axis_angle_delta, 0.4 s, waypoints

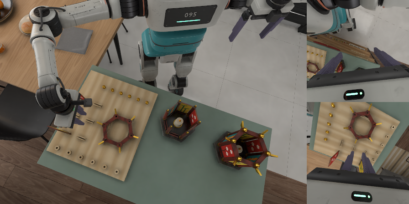R 451 -493 1024, 0 1 -100, 97 -24 0, 32. L 242 236 1183, 0 0 -100, 0 100 0, 128. Base. Camera 674 -260 1772, -32 10 -94, 16 99 5

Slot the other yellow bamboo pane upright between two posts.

right position: 0.3 -13.8 -3.2; rotation: -0.02 -0.01 -1.00 15.4; gripper: 3.6
left position: 0.0 0.0 0.0
